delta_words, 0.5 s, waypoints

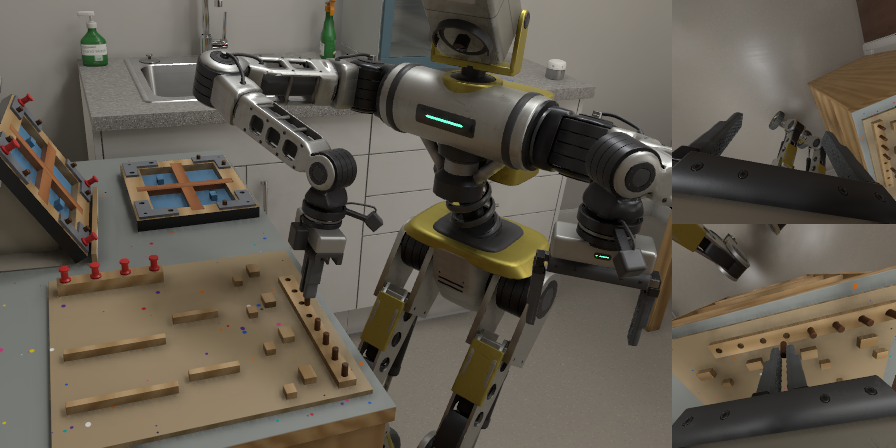R -12 598 961, -13 99 -5, 35 0 -94, 8. L 330 468 700, 0 100 0, -96 0 30, 110. Base. Camera 671, 2 45 89, 100 -6 0

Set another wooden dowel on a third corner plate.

R left 76 up 29 away 73 cw 13 close 8 L up 1 tipaway 0 B500500500
